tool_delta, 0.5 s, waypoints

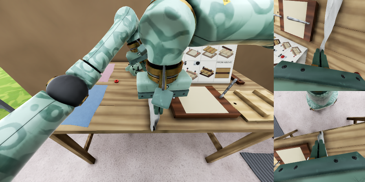R 65 224 169, 8 100 -1, -100 8 0, 2. L 54 225 396, 41 91 1, -91 41 -1, 2. Base. Head -3 41. Camera 360, 0 66 75, 100 0 0

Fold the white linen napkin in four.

R502539535518500500498 L504548520510501500498 B500500500
